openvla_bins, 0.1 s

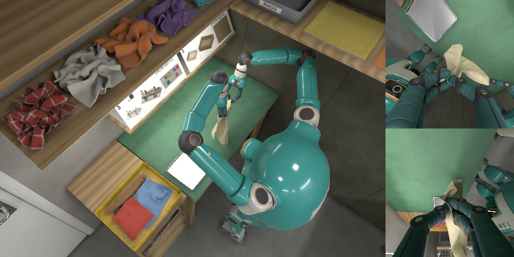R 203 -153 1461, -24 80 55, 88 42 -22, 0, tips 0 -5 146, 12 4 147, -12 3 148. L 142 -78 1304, 15 53 84, -8 -84 54, 0, tips 0 6 143, 12 -6 145, -12 -5 145. Base. Camera 1422, 1 -51 -86

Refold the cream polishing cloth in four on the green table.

126 125 126 131 128 126 0 128 128 128 128 128 128 128 128 128 127 130 128 128 120 120 0 128 128 128 128 128 128 128 128 128 128 128 128
